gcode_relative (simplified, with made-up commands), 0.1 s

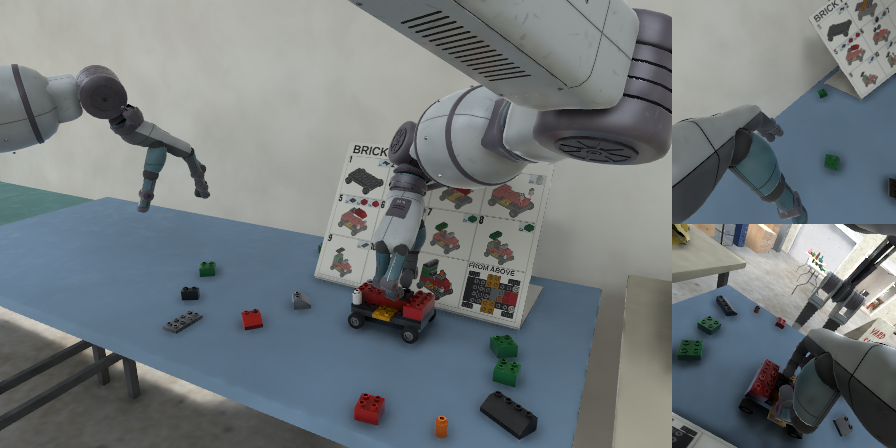R 590 -116 63, 1 0 -100, -100 -6 -1, 6, tips 24 40 130, 27 78 135, 8 54 92. L 557 403 164, -1 1 -100, -99 10 1, 119, tips 21 14 152, 30 -130 154, 6 -130 154. Base. Camera -119 -468 447, 79 53 -31, 56 -83 -1

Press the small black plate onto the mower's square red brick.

T1 G91 G1 X0.0 Y0.0 Z0.0 A0.0 B0.0 C0.0 S7.4
T1 M100 (index) 0.1 -0.7 -1.0
